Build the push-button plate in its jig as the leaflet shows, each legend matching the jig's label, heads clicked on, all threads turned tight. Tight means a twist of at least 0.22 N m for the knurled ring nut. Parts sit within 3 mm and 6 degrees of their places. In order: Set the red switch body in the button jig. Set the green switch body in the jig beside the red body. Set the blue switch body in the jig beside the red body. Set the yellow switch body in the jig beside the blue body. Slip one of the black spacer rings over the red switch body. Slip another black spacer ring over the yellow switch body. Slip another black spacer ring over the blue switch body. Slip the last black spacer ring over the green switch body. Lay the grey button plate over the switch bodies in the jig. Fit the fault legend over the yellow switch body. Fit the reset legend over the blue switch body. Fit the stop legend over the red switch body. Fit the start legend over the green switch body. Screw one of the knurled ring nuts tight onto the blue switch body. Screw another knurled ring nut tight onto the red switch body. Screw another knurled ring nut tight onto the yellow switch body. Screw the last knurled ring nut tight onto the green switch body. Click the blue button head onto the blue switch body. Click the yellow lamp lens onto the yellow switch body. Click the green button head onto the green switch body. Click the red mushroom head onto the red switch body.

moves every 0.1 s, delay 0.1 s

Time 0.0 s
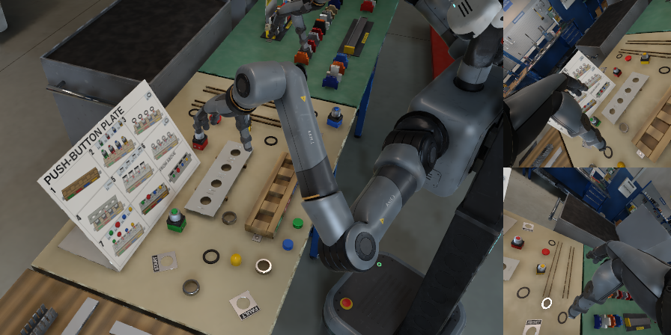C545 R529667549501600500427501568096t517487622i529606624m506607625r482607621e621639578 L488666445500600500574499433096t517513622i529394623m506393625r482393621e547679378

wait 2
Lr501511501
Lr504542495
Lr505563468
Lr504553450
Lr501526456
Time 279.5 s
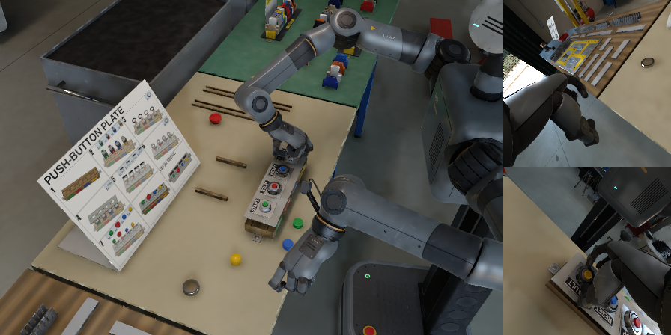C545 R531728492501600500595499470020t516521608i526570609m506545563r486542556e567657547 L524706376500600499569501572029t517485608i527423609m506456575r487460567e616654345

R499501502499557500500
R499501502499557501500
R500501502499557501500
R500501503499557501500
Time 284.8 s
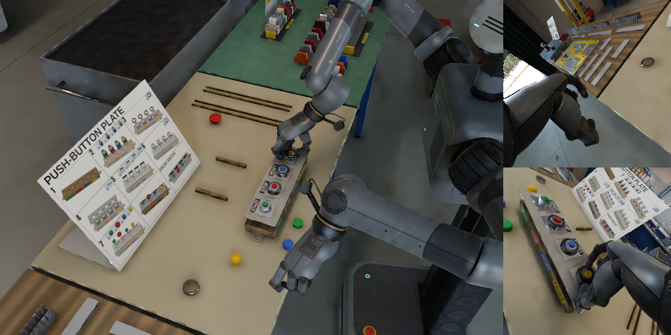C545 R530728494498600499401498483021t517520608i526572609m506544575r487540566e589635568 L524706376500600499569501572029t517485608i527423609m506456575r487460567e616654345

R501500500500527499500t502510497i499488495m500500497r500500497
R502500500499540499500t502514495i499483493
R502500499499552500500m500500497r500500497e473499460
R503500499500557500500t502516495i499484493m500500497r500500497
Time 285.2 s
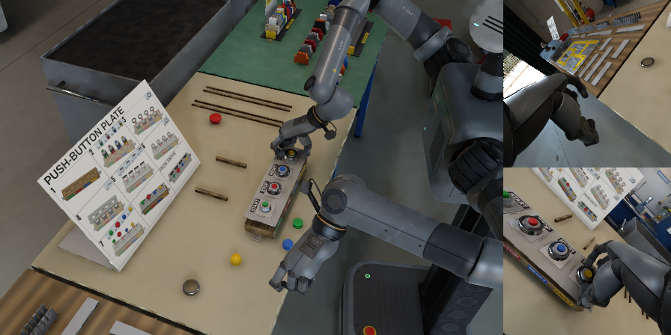C545 R531729495499600499405499531019t517522607i526571608m506544572r487540564e583634561 L524706376500600499569501572029t517485608i527423609m506456575r487460567e616654345

R503500499500558500500m500500497
R503500499500558499500t503516495m500500497r500500497
R502500498500558499500m500500497r500500497
R502501498500558499500e484520474
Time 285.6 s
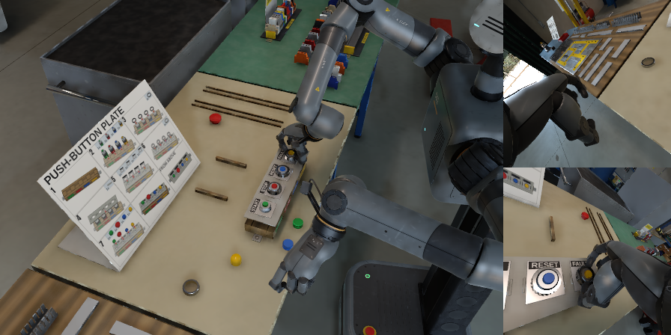C545 R532729494499600501461499592018t516522608i526570608m506544569r487540560e572638544 L524706376500600499569501572029t517485608i527423609m506456575r487460567e616654345

R502501498499558500500m500500497r500501498
R501501498499557500500
R501501499499557499500e494516493
R501501499499557500500m500501498r500501499
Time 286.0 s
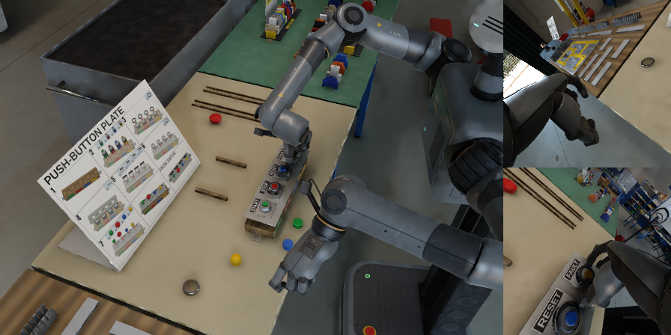C545 R532729493500600501545499589018t516522608i526570608m506544565r487541558e566647535 L524706376500600499569501572029t517485608i527423609m506456575r487460567e616654345

R500501498500556500500
R500501499500545499500
R500501500499531500500
R500501501499516501500e501501507
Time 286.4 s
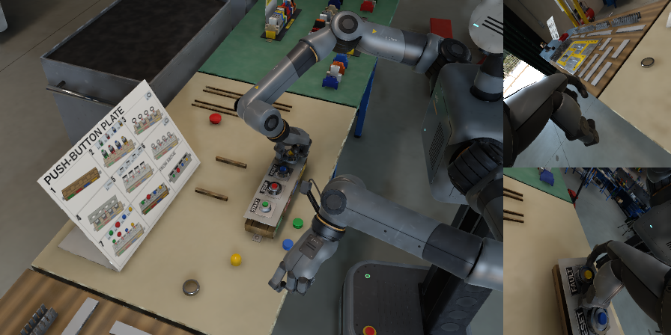C545 R531729492501600500593499537019t515522608i526570608m506545564r487542557e565654537 L524706376500600499569501572029t517485608i527423609m506456575r487460567e616654345

R501501501500506500500
hold
Rt505517494r500501499
R501500501499500501500t505520493i498482492
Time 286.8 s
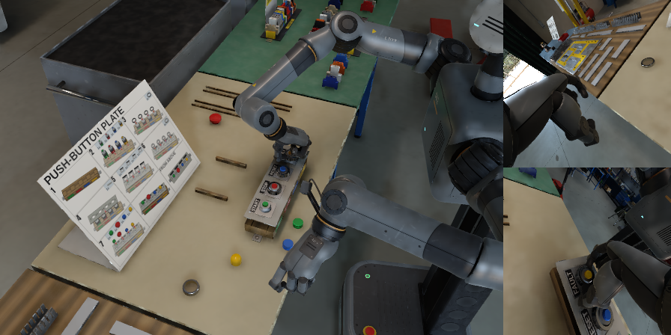C545 R531729492502600500596498527019t515522608i526570608m506545564r487542557e565655538 L524706376500600499569501572029t517485608i527423609m506456575r487460567e616654345

R501500501500504501500t506523491i499479490
R501500501500510501500t505524490i498479489
R500501501500517501500
R500501501499522501500
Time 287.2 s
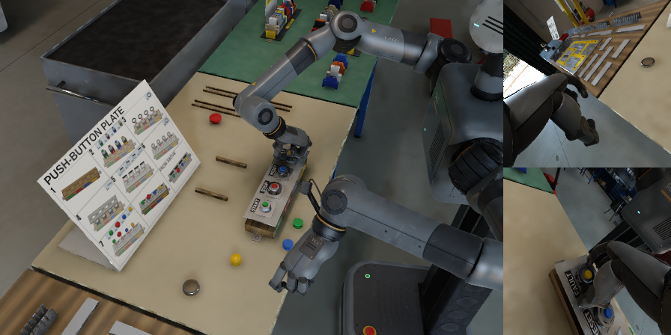C545 R531729492501600500599499517019t516522608i526569609m506545564r486543556e565655540 L524706376500600499569501572029t517485608i527423609m506456575r487460567e616654345

R500501501499525500500
R500501501500525500500
R500501501500525501500
R500500501500525501500
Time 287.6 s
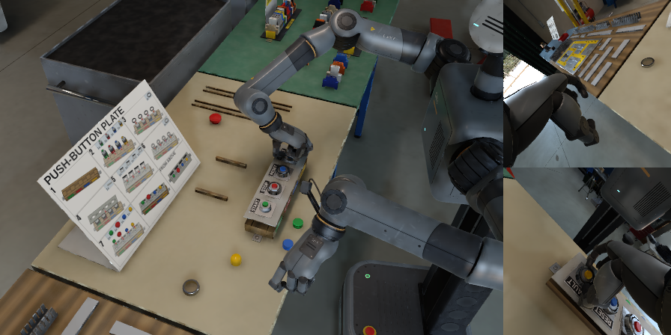C545 R531729492501600500598499481019t515522608i526570609m506545564r486543556e567657546 L524706376500600499569501572029t517485608i527423609m506456575r487460567e616654345

R500500501499525501500
R500500501499526500500t507524490i498478489
R500500501500526500500e511496520
R500501501500525501500
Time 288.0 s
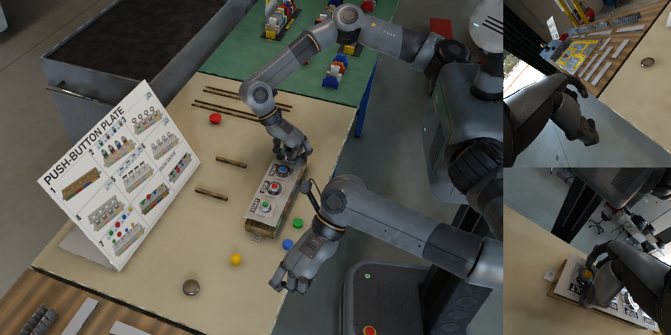C545 R530729492502600499584498446019t514522608i526570609m506545564r486543556e570657554 L524706376500600499569501572029t517485608i527423609m506456575r487460567e616654345

R500501501500525501500
R500500502499526501500
R500501502499526501500t509524490i498478488
R500501501500525501500
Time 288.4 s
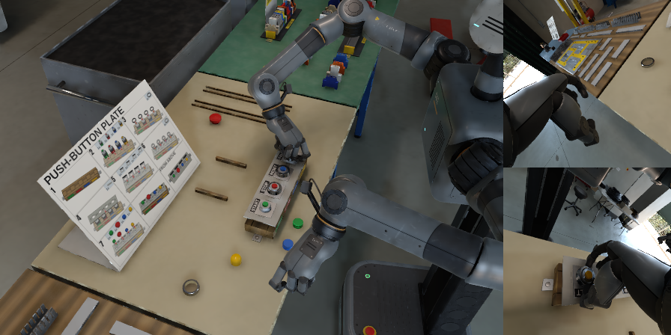C545 R530729492501600498558498419019t512522608i526570609m506545564r486543556e575656562 L524706376500600499569501572029t517485608i527423609m506456575r487460567e616654345

R500500501500519500500
R500500501500513500500
R500500500500499500500
Rt512524490
